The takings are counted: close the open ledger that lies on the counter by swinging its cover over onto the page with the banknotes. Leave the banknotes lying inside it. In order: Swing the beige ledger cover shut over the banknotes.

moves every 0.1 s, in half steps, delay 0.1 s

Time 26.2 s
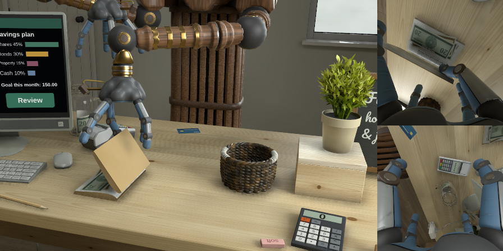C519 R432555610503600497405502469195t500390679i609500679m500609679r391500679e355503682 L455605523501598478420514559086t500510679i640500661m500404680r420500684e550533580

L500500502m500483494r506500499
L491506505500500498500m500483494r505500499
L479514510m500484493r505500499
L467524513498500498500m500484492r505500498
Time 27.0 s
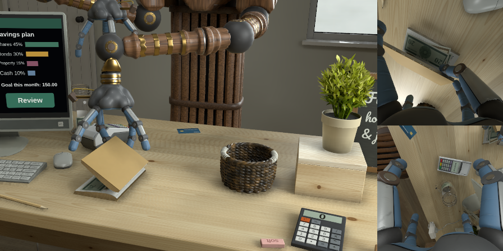C519 R432555610503600497405502469195t500390679i609500679m500609679r391500679e355503682 L445614526503597478421516559127t500511679i640500661m500364664r435500681e538539583

L479532508t500498498r504500498
L485526507t500496497
L489524507t500495497
L493516505
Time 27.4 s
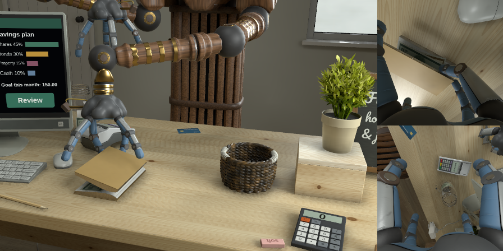C519 R432555610503600497405502469195t500390679i609500679m500609679r391500679e355503682 L440621527502597478421516559128t500508677i640500661m500360661r440500679e534542585

L493510505t500497499
L491504505t500500501
L487500507t500503503
L485498509t500506504
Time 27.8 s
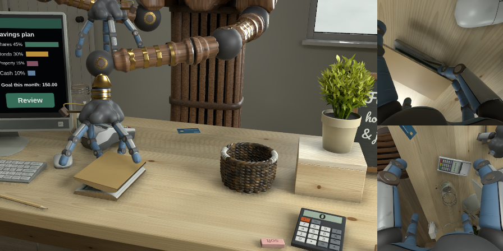C519 R432555610503600497405502469195t500390679i609500679m500609679r391500679e355503682 L438623528502597478421515559126t500506677i640500661m500360661r440500679e531543586

L485498507t500507504
Lt500503501
L500498504t500499499
hold
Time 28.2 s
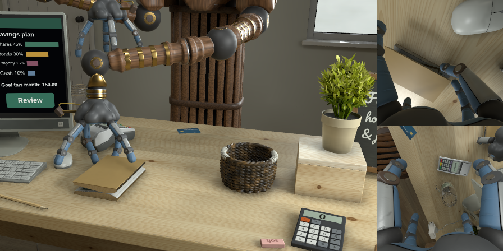C519 R432555610503600497405502469195t500390679i609500679m500609679r391500679e355503682 L435623529502597477421516559133t500512681i640500661m500360661r440500679e529543587

Lt500498499
L502492500t500512501i461500518m500539518r506500500
L504468500t500541501i427500520m500573520r501500500
L508440499500500502500t500547501i437500515m500563515r494500500e505468494
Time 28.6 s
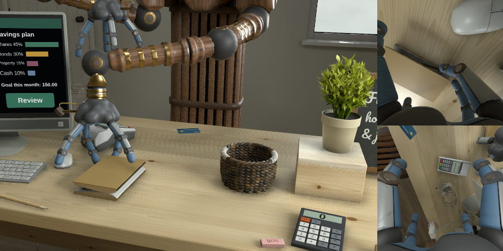C519 R432555610503600497405502469195t500390679i609500679m500609679r391500679e355503682 L435622529502597477421515559118t500518680i620499672m500380672r443500679e529542587

L531426487493498509500t500545498i466501502m500534502r486500500
L557424473486496517500t500530497i496501498m500503498r483500500
L576428465486496521500t500523498i510500498m500490498r482500500
L576434465486496523500t500518499i516500499m500484499r482500500e617478475
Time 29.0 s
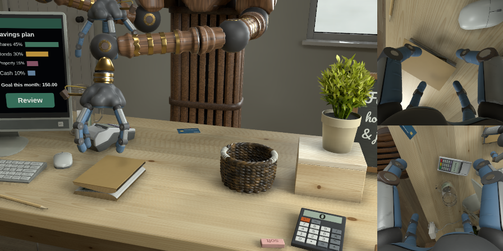C519 R432555610504600497405502469195t500390679i609500679m500609679r391500679e355503682 L442607525495595471418513556126t500573679i573500679m500427679r428500679e549534581

L576436465486496521500t500517500i518500500m500483500r482500500e614478485
Re498504496 L574436465486496521500t500516500i518500500m500482500r482500500e607486492
L572438465486496521500t500517500i518500500m500482500r482500500e605494498
L570442467486496519500t500519500i517500500m500482500r482500500e594492503
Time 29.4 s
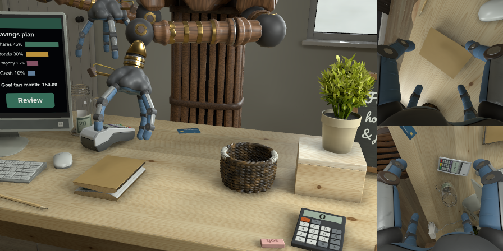C519 R432555610504600497405502469195t500390679i609500679m500609679r391500679e355503682 L458593516480589460415505553171t500595679i595500679m500405679r405500679e574530578

L559452474488496515500t500511500r488500499
L544462480491496511500t500505500m500495500
L523478490495498508500
hold
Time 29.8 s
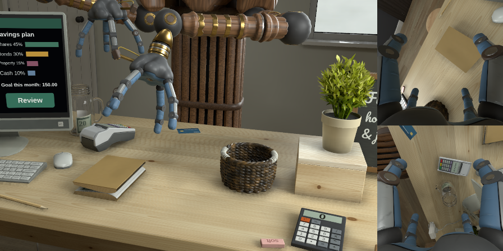C519 R432555610503600497405502469195t500390679i609500679m500609679r391500679e355503682 L469583511472583452414500550195t500610679i610500679m500390679r390500679e587529579

hold
hold
hold
hold
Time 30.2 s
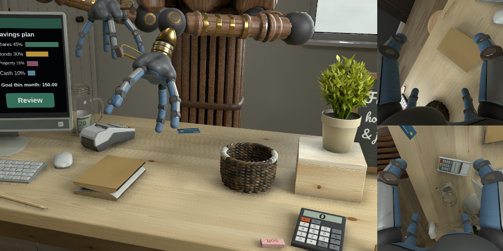C519 R432555610503600497405502469195t500390679i609500679m500609679r391500679e355503682 L469583510472583452414500550195t500610679i610500679m500390679r390500679e587529580

hold
hold
hold
hold
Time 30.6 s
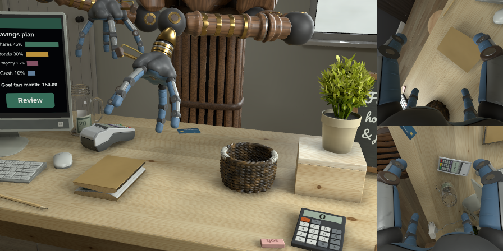C519 R432555610503600497405502469195t500390679i609500679m500609679r391500679e355503682 L469583510472583452414500550195t500610679i610500679m500390679r390500679e587529580

hold
hold
